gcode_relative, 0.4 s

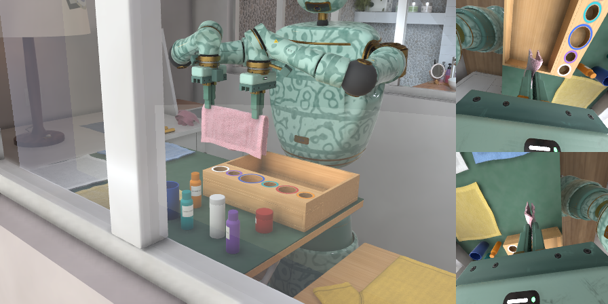R 436 -164 220, 0 0 -100, -100 -1 0, 4. L 435 26 218, 0 -1 -100, 100 -1 0, 6. Base. Camera 1484 852 517, -71 -64 -30, -67 74 1

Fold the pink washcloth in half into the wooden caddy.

T1 G91 G1 X-13.9 Y62.0 Z-0.1 A0.0 B0.0 C0.0 S0.0
T2 G91 G1 X-13.1 Y61.9 Z0.6 A0.0 B0.0 C0.0 S7.0
